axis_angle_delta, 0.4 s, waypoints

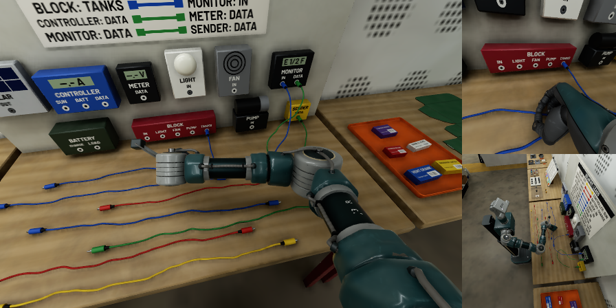R 600 88 11, 26 42 -87, 84 -54 -1, 0, tips 17 38 107, 20 49 108, 7 43 65, -10 40 58, -21 40 53. Base. Head -12 45. Camera 134 -19 521, 69 -15 -71, -21 -98 0

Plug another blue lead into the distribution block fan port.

position: 1.4 4.6 0.0; rotation: 0.56 -0.78 -0.26 0.1; gripper: 0.1; thumb: 0.2 1.4 -0.8; index: 0.3 -1.2 -0.9; middle: 0.0 0.1 -0.2; ring: 0.0 0.0 -0.1; little: 0.0 0.1 -0.2
base: 0.0 0.0 0.0
head: 0.0 -0.2
